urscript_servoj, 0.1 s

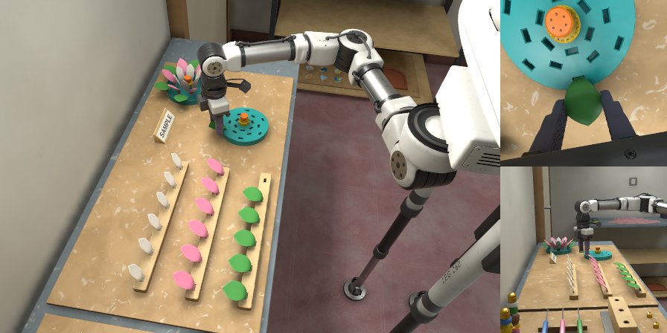R joints 71 95 -90 95 95 -91 -7, 731 -215 854, -2 -1 -100, -51 86 0, 41. Torso joints 566. Base. Camera 534 580 1652, 7 -63 -77, -99 -16 4
servoj([1.2326, 1.6561, -1.5724, 1.6505, 1.6541, -1.5867, -0.1170])
rq_move(160)
set_torso([0.566])
set_base([0.000, 0.000, 0.0000])

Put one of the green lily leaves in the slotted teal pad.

rq_move(125)
set_base([0.000, 0.000, 0.0001])
